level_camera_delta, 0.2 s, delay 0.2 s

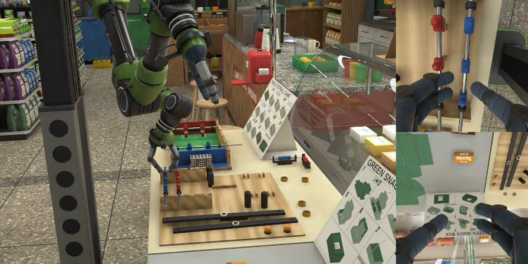R 21 254 1063, 34 94 5, -15 0 99, 36, tips 0 -27 145, 12 26 147, -12 26 147. L -141 649 1612, 5 100 0, -100 5 -5, 22, tips 0 20 145, 12 -19 146, -12 -19 147. Base. Camera 1559, -1 31 95, 100 4 0

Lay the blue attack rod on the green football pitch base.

R500500501500500500499t500500500i500500501m500500500 L499507485499497506501t500500500i500500500m500500499 B500500500
